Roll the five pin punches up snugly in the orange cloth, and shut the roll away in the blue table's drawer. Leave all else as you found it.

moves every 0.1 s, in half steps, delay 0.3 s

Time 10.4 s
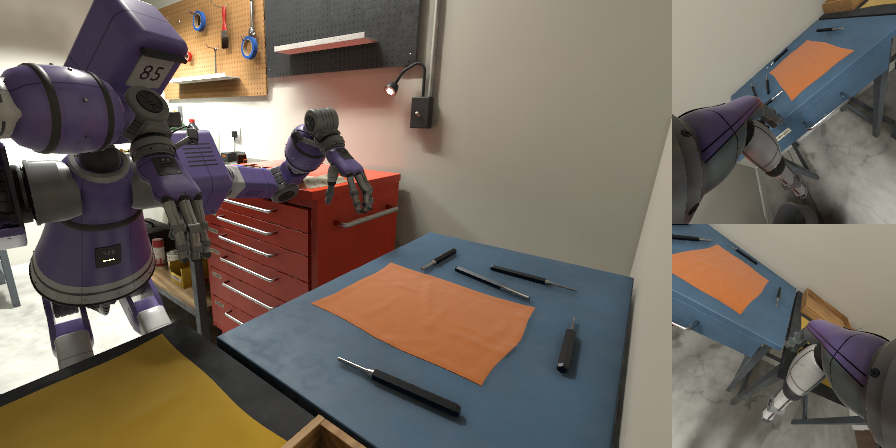C516 R441546388500600500568500427096t515488623i521606624m504606625r487607622e379498345 L505548471500600500432500573096t515512623i521394624m504394625r487393622e456548534

hold
R500498500 L500498500
R500490500e502498499 L500490500e503496497
R500480500e502492499 L500482500e505490496
R500472500e500484500 L500472500e505482496
R498466501e499476503 L498466501500500500500e503474497
R498458501e497466503 L498456501e503464497
R500450500e495458504 L500450500e506458498
R500446500e494458506 L500446500e507454496
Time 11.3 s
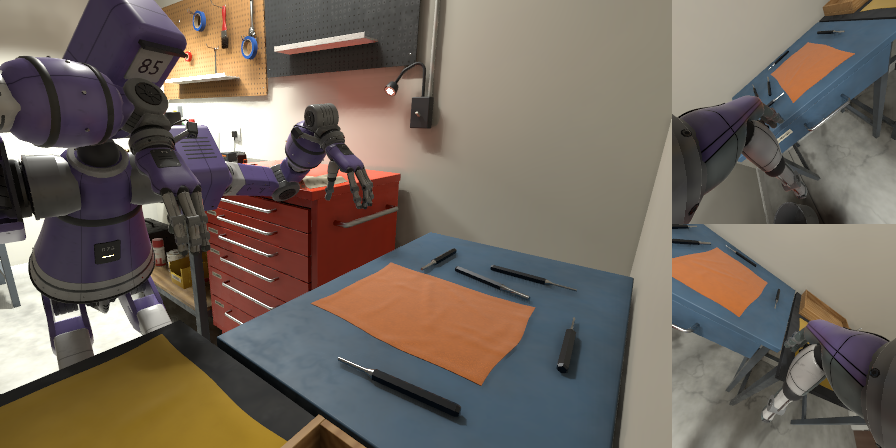C516 R441542388500600500568500427096t515488623i521606624m504606625r487607622e379497345 L505545471500600500432500573096t515512623i521394624m504394625r487393622e457546533

R500442500499500498500e494456506 L500444500e509454495
R500448500e496458506 L500448500e507456496
R500452500e496458506 L500452500e504456499
R500456500e496460506 L500456500e502458499
R500454500e496460506 L500454500e502458499
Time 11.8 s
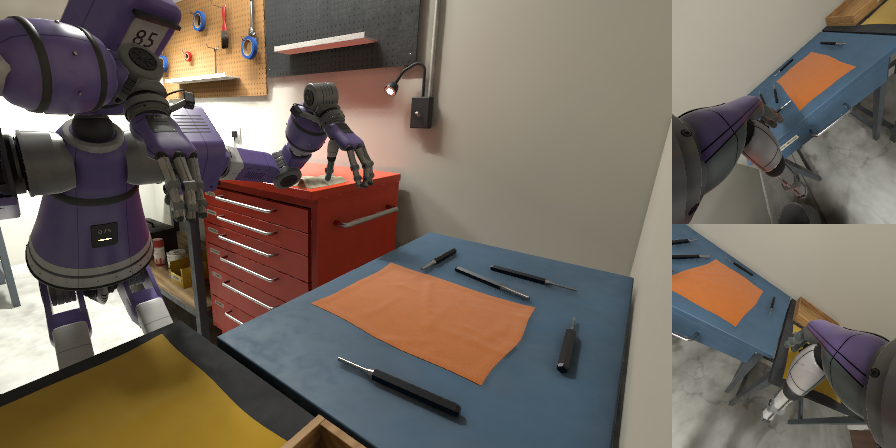C516 R441529389500600500568500427096t515488623i521606624m504606625r487607622e378486347 L505532471500600500432500573096t515512623i521394624m504394625r487393622e459535532

R500458500e498460505 L500456500499500498500e502460499
R500456500e496460506 L500456500e502460499
R500460500e496462506 L500460500e502462499
R500462500e497464503 L500462500e502464499
R500456500e496458506 L500456500e502458499
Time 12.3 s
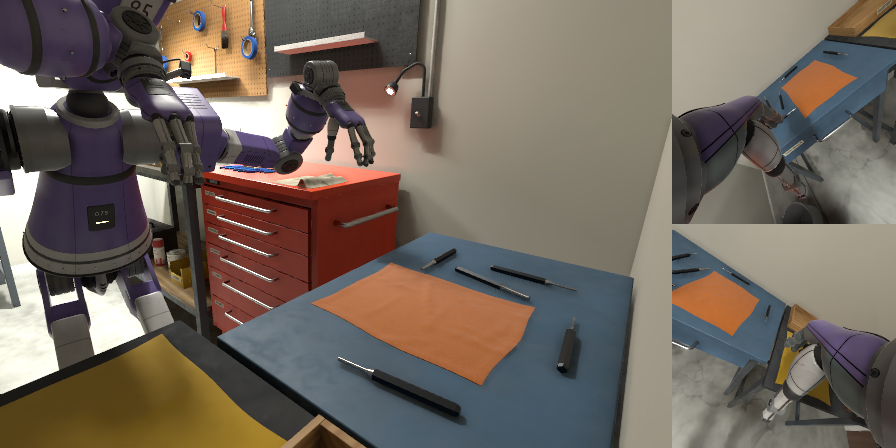C516 R441517389501600500568499427096t515488623i521606624m504606625r487607622e377476348 L505519471501600500432501573096t515512623i521394624m504394625r487393622e460524532

R500454500e496456506 L500456500e502458499
R500458500e496458506 L500458500e500458500
R500456500e494456506 L500454500e500456500
R500456500e494454506 L500456500e499456503
R498448501497500499500e491450510 L500450500e499452503
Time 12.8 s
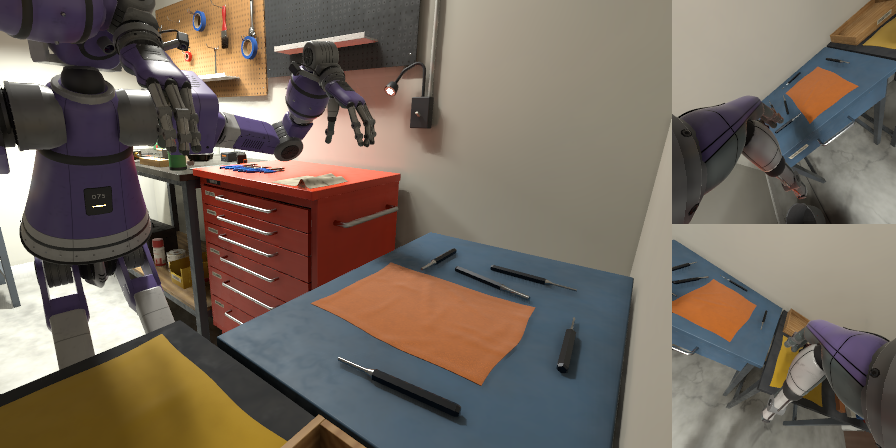C516 R441505389501600500568499427096t515488623i521606624m504606625r487607622e375465349 L505508471501600500432501573096t515512623i521394624m504394625r487393622e460514532

R498456501e492456507 L500458500e497458503
R500456500e490454508 L500454500498500501500e497456503
R500456500e488452508 L500454500e495454504
R500452500e487448511 L498452501499500498500e496450506
R498458501e487454511 L498458501e496454506
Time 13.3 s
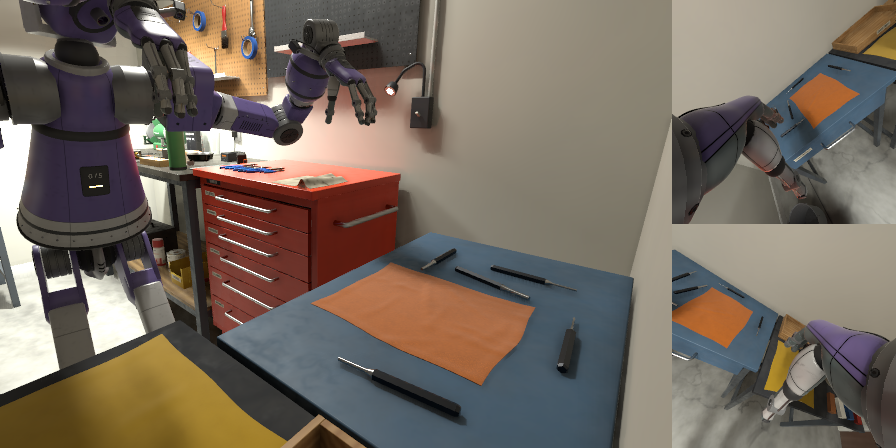C516 R440494389501600499568498427096t515488623i521606624m504606625r487607622e373454351 L505497471501600500432501573096t515512623i521394624m504394625r487393622e460502532

R499460503e487458511 L501460502e496456506
R501464502e487460511 L501464502e496456506
R502466499e486462513 L500466500e494458506
R500464500e482460515 L499464498e492454507
R500462500e477456520 L500462500500500500500e489446510
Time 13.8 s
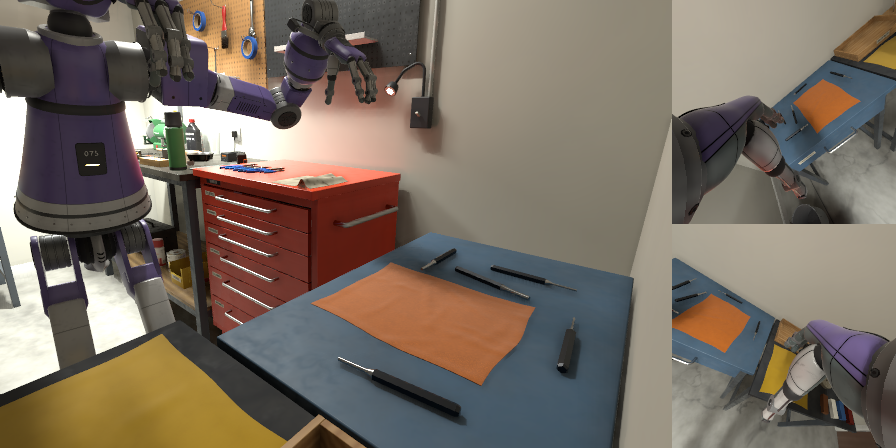C516 R440482389501600499568498427096t515488623i521606624m504606625r487607622e370442353 L505485471502600499432502573096t515512623i521394624m504394625r487393622e459490533

R499472498e476460523 L500472500e486446515
R501486497503500501500e482476517 L501484497501500502500e491462511
R503494497e491490510 L501492497501500502500
R503504497503500501500 L504502499503500501500
R502498499500500500500 L502498499
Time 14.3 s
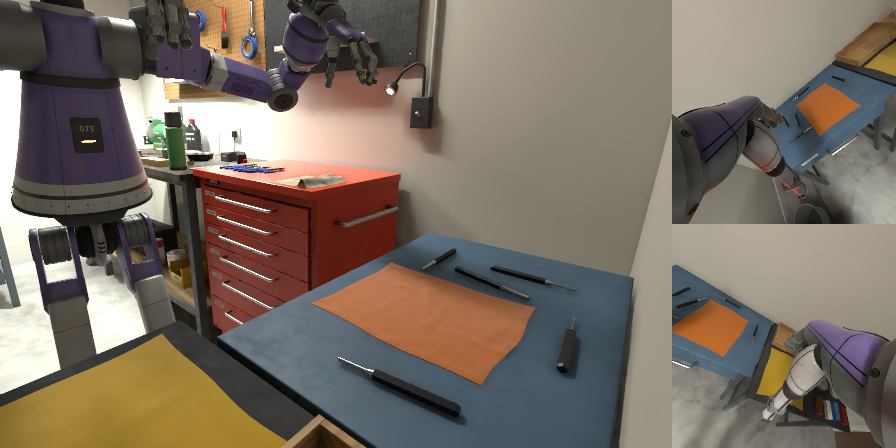C516 R440473389501600499568498427096t515488623i521606624m504606625r487607622e366431358 L505476471501600499432501573096t515512623i521394624m504394625r487393622e457477536

L500498500
hold
hold
hold
Li499500500m500507500r500502500
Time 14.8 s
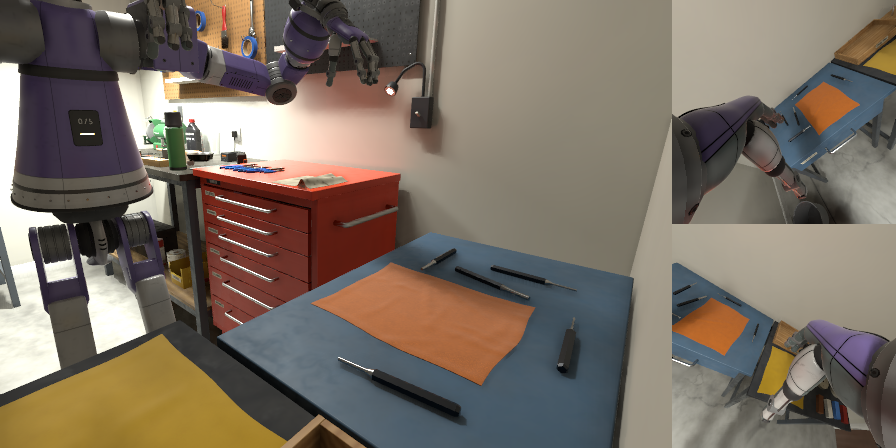C516 R441474388500600500568500427096t515488623i521606624m504606625r487607622e365430359 L505476471500600501432500573096t515512623i521394624m504394625r487393622e456473536

Li497500500m500533494r500520501
Li495500500m501555473r501551487
Li495500500m502550457r502562457
Lm502527461r502541448
Lr502515463
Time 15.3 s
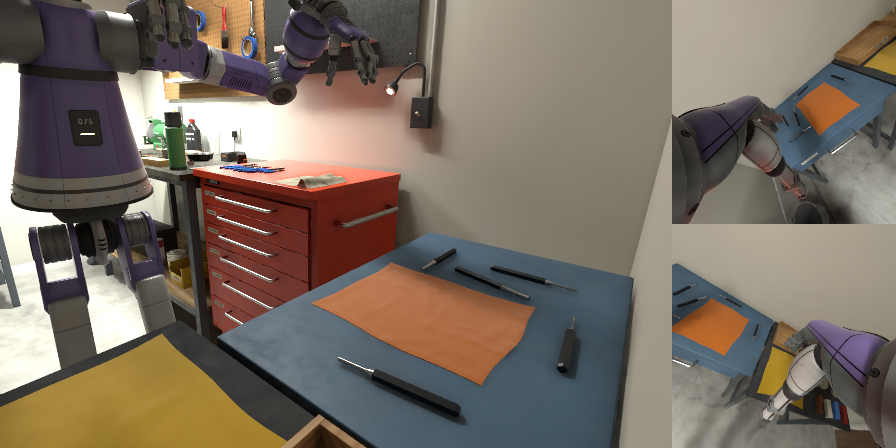C516 R441473388500600500568500427096t515488623i521606624m504606625r487607622e365430359 L505476471500600500432500573091t515512623i519394624m504417623r487407623e456474536

Lm500502493r501502487
Lm500501495r500500494
Lr500499496
Ri499500500m500495500r500499500
Ri497500500m500471496r500482501 Lm500500499
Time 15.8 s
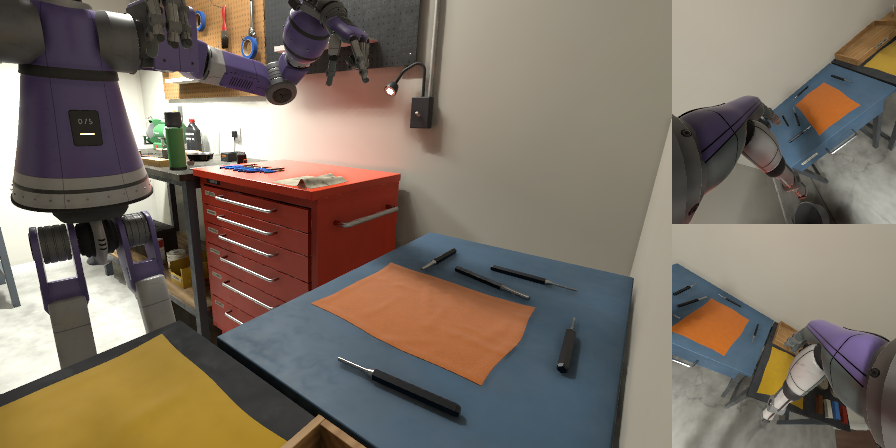C516 R441473388500600500568500427096t515488623i521606624m504606625r487607622e365430359 L505476471500600500432500573072t515512623i515395624m506456578r490461570e456474536

Ri495500500m501447477r501452490
Ri495500500m502448460r502438461
Rm502469456r502457449
Rr502483462
Rm500499489r501498481
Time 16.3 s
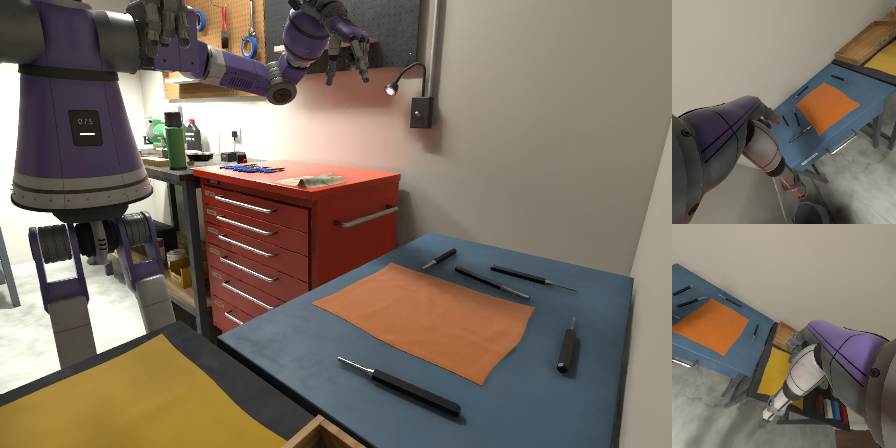C516 R441473388500600500568500427081t515488623i517605624m505563612r488570618e365430359 L505476471500600500432500573072t515512623i515395624m506457575r490460566e456474536

Rm500500496r500500492
hold
Rm500499499r500500498 B502502501
B507506502
B512511503
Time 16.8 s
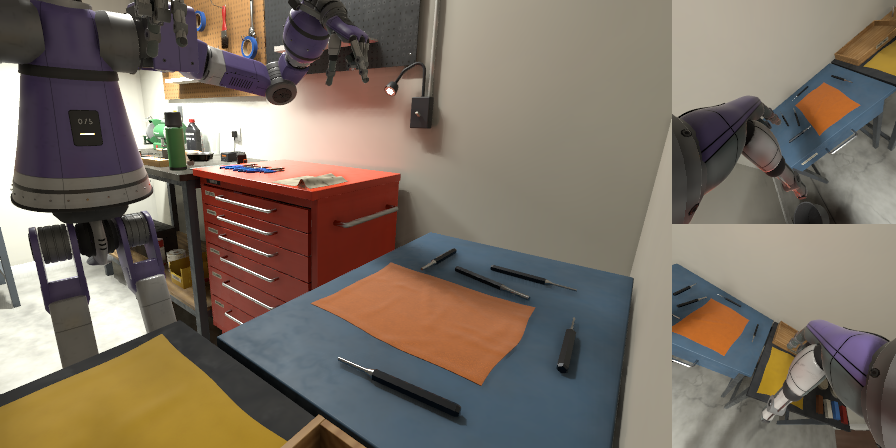C516 R441473388500600500568500427072t515488623i515605624m506544575r490540567e365430359 L505476471500600500432500573072t515512623i515395624m506457575r490460566e456474536

B517516504
B522521506
B527525507
B531529508
B535532509
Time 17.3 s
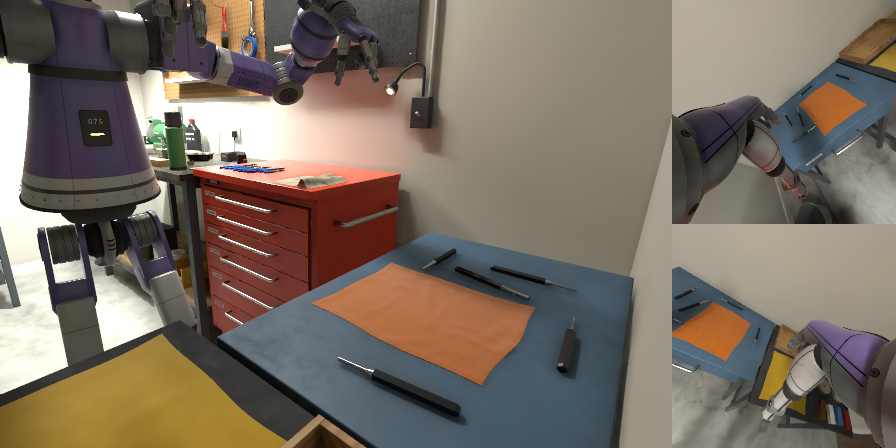C516 R449473389500600500569500428072t515488623i515605624m506543574r490540566e371430359 L512476472500600500431500572072t515512623i515395624m506457575r490460566e461474537

B537534510
B540537510
B541538510
B543540511
B543540511
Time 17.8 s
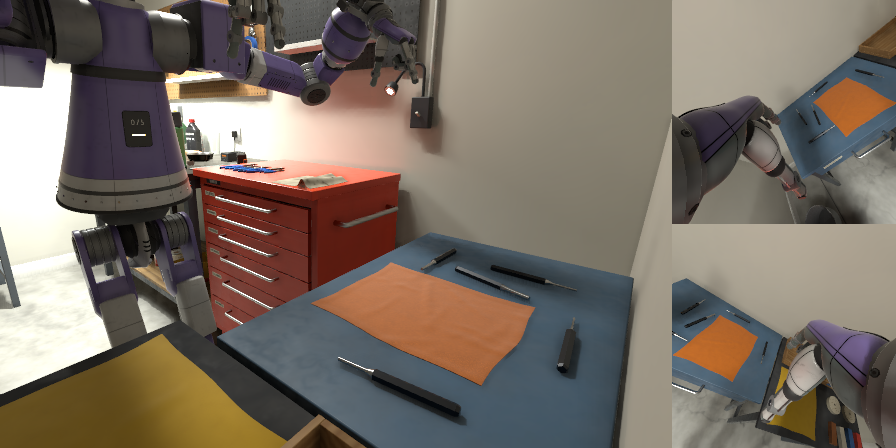C516 R474473390500600500571500430072t515488623i515605624m506543574r490540566e396430358 L535476475500600500429500570072t515512623i515395624m506457575r490460566e481474538

B543540511
B541539511
B539537511
B537535510
B535532509
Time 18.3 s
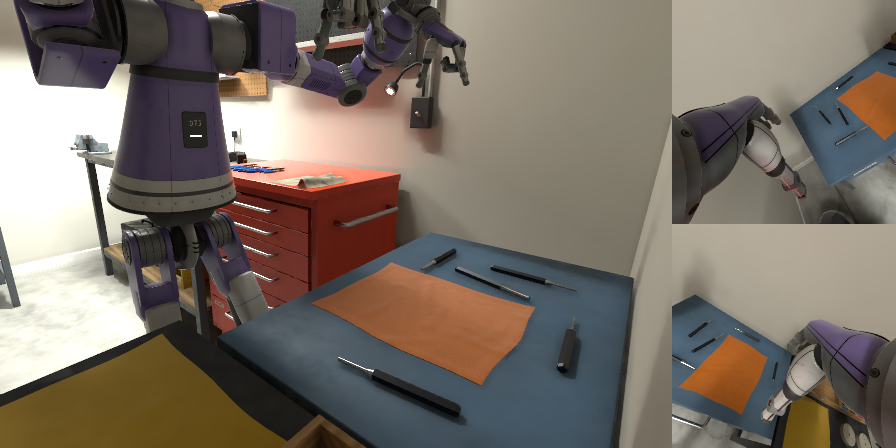C516 R507473393500600500574500433072t515488623i515605624m506543574r490540566e430430357 L564476480500600500426500567072t515512623i515395624m506457575r490460566e507474541

B532529508
B528526507
B523522506
B518517505
B513512504
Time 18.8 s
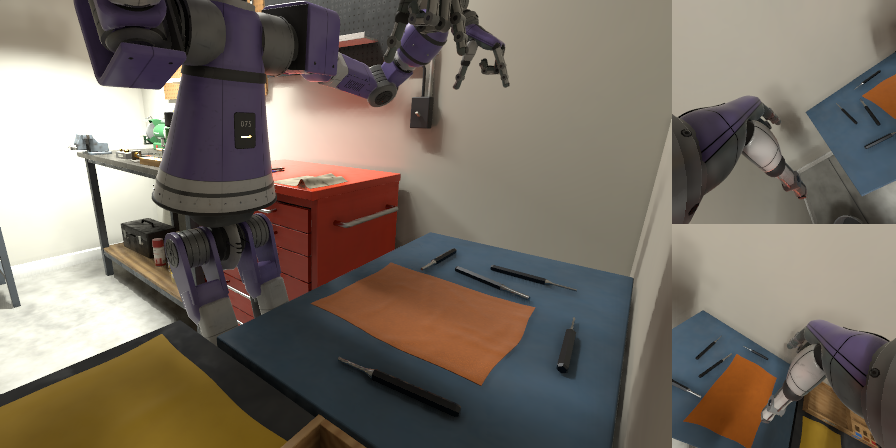C516 R534473396500600500576500435072t515488623i515605624m506543574r490540566e459430358 L588476485500600500424500565072t515512623i515395624m506457575r490460566e530474545

B508507502
hold
hold
hold
hold
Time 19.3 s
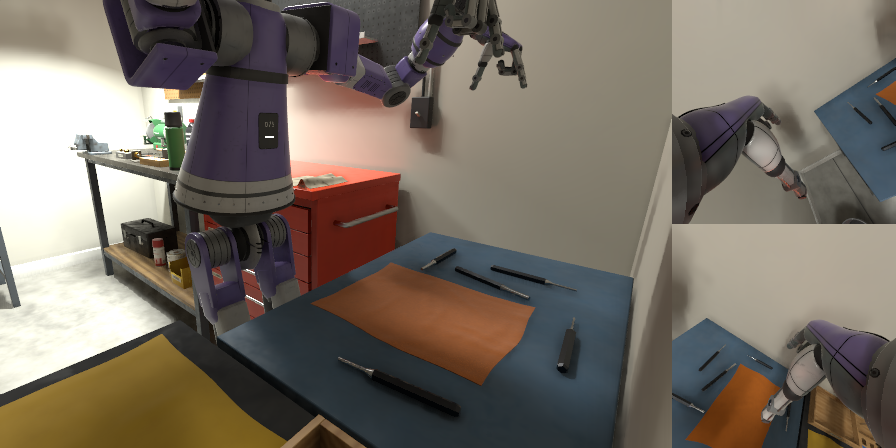C516 R545473398500600500577500436072t515488623i515605624m506543574r490540566e472430359 L598476488500600500423500564072t515512623i515395624m506457575r490460566e540474547

hold
hold
hold
R498502502504500499500
R495510507512504500500e495504495
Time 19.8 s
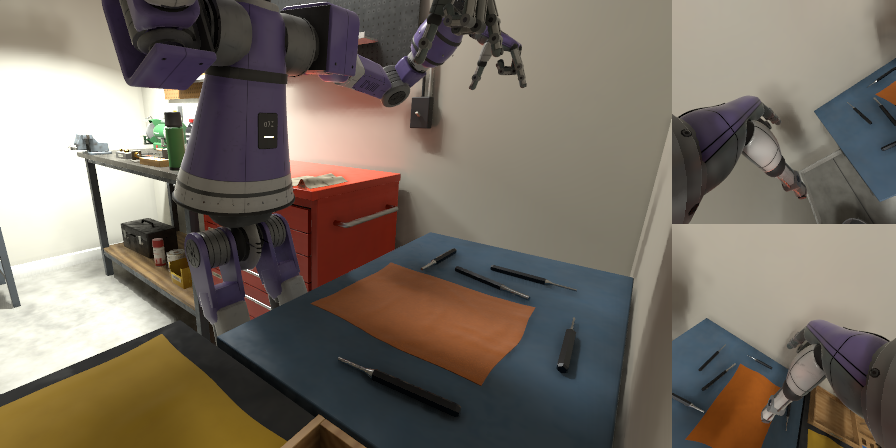C516 R544473398500600500577500436072t515488623i515605624m506543574r490540566e472430359 L597476488500600500423500564072t515512623i515395624m506457575r490460566e541474547

R493518516523506501500e492506489
R491526524535512503500e487510484
R486532531549516502500e481516479
R482530541562522503500e472518475
R478528550573530507500e469524470
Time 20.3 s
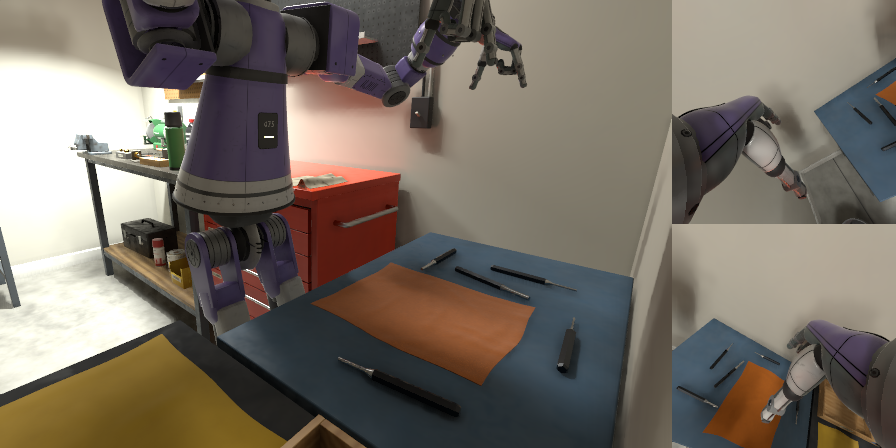C516 R543476401500599511575508434072t515488623i515605624m506543574r490540566e471431358 L597476488500600500423500564072t515512623i515395624m506457575r490460566e541473547

R476518554584540513500e465526468
R475506558596550519500e458530464
R478488554605560523500e451532463
R486474542611570532500e448538464
R497458523619578541500e442540465
